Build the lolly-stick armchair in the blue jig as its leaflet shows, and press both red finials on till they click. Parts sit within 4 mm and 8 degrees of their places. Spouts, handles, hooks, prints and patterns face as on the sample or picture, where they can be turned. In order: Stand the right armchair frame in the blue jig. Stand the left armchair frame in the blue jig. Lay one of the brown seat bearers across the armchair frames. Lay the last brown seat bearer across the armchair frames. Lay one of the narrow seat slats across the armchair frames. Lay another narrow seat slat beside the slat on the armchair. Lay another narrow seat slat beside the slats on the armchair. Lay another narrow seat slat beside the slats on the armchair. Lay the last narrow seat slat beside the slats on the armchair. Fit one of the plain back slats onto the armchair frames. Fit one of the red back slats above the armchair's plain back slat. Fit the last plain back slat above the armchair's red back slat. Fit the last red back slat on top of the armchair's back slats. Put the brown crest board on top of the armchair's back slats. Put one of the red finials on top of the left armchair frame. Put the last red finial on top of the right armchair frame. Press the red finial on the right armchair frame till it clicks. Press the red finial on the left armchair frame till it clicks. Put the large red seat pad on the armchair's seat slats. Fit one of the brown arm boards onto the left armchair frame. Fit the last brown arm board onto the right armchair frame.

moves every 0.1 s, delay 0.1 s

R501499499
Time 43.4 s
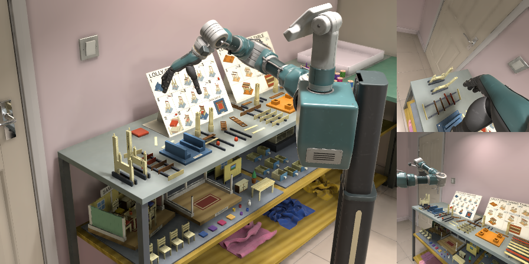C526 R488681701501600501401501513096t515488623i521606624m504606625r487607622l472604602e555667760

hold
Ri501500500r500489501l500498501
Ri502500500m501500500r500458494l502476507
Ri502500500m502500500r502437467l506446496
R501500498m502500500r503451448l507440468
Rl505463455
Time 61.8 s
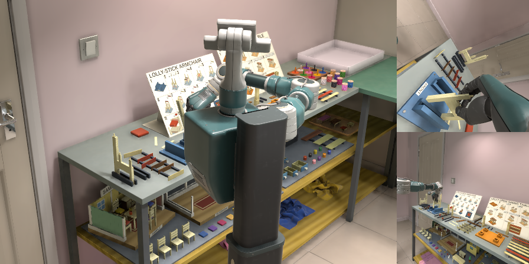C526 R499731744467591526431495428003t515537625i524557625m506554625r490543556l478541551e593684702

hold
R499500499
R499502500500501500500
R499504501
R500505501500501499500
R500505501500501499500
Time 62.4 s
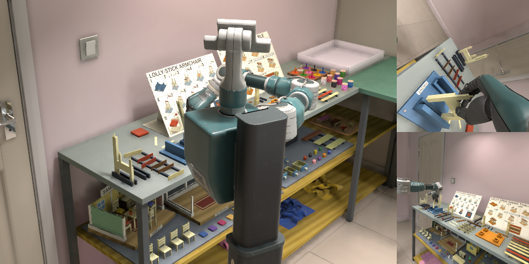C526 R499732745467591526431495428004t515537625i524557625m506554625r490543556l478541551e592685702

R499504501500502500500
R499504501
R499504501500501500500
R499504502500501500500
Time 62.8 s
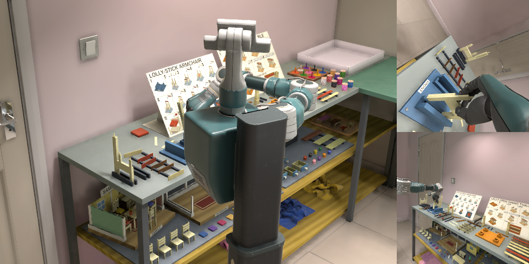C526 R499734746468591526429496430004t515537625i524557625m506554625r490543556l478541551e592686702

R499504502
R500504501500501499500
R500505501500502499500
R500505502500502499500
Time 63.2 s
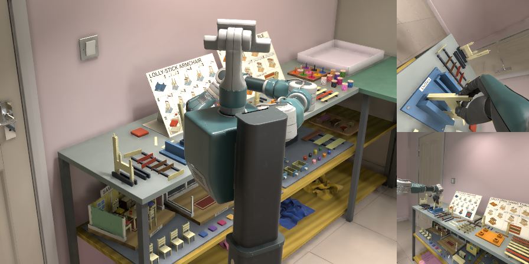C526 R498736747469591526428496430004t515537625i524557625m506554625r490543556l478541551e591687703

R499504502500501497500e494496503
R499504502499501496500
R499502501
R500503500
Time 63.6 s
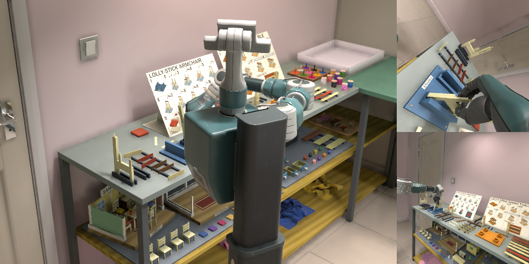C526 R498738748472592526427497432004t515536625i524556625m506555625r490543556l478541551e589686703

R500503499
R500504499
R499504501500498500500
R498502503499497501500
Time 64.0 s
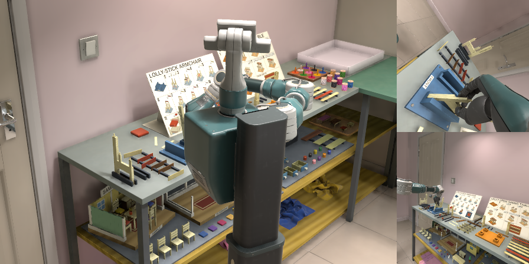C526 R498740749473593526427497432004t515536625i524556625m506555625r490543556l478541551e589686704

R499503501501497502500
R502504498503498503500
R504506497503500504500
R504508496501501504500
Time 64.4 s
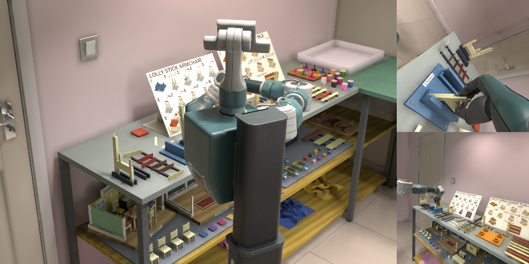C526 R498740749468591526430496429004t515536625i524556625m506555625r490543556l478541551e588688703

R500499499500500499500
hold
hold
hold
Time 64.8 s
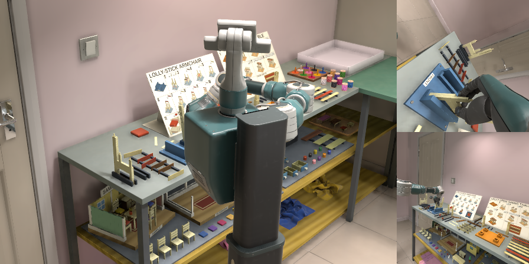C526 R498740749467591527430496429004t516536625i524557625m506555625r490543556l478541551e589688703

hold
hold
hold
R500497498501500501500
R500495497503500501500
